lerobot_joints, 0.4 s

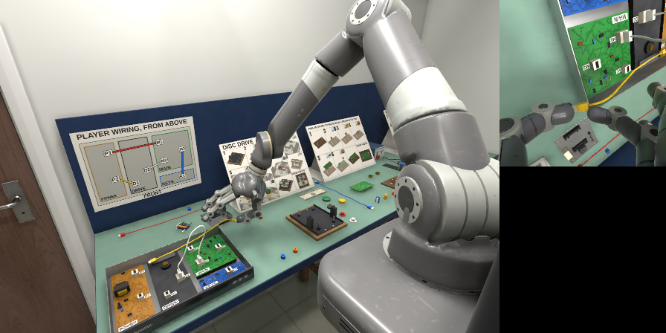R joints 32 42 39 117 1 23 -87, 573 130 913, 15 45 -88, 26 84 47, 15, tips 0 -23 159, 30 95 176, 0 16 160, -30 95 176. Torso joints 802. Base. Camera -79 402 1380, 82 -44 -37, -49 -87 -5
{"j1.pos": 31.9, "j2.pos": 41.7, "j3.pos": 38.8, "j4.pos": 117.3, "j5.pos": 1.2, "j6.pos": 23.1, "j7.pos": -87.5, "grip.pos": 10, "thumb_x.pos": 0.0, "thumb_y.pos": -23.0, "thumb_z.pos": 158.8, "index_x.pos": 30.3, "index_y.pos": 95.3, "index_z.pos": 175.8, "middle_x.pos": 0.0, "middle_y.pos": 15.7, "middle_z.pos": 160.2, "ring_x.pos": -30.3, "ring_y.pos": 95.3, "ring_z.pos": 175.8, "t1.pos": 801.8, "forward.pos": 0.0, "left.pos": 0.0, "turn_left.pos": 0.0}

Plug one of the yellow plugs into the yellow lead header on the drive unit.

{"j1.pos": 32.6, "j2.pos": 48.5, "j3.pos": 36.4, "j4.pos": 116.5, "j5.pos": -0.1, "j6.pos": 18.0, "j7.pos": -88.6, "grip.pos": 1, "thumb_x.pos": 0.0, "thumb_y.pos": -15.1, "thumb_z.pos": 154.6, "index_x.pos": 30.3, "index_y.pos": 94.6, "index_z.pos": 176.1, "middle_x.pos": 0.0, "middle_y.pos": 4.7, "middle_z.pos": 155.1, "ring_x.pos": -30.3, "ring_y.pos": 94.6, "ring_z.pos": 176.1, "t1.pos": 801.9, "forward.pos": 0.0, "left.pos": 0.0, "turn_left.pos": 0.0}
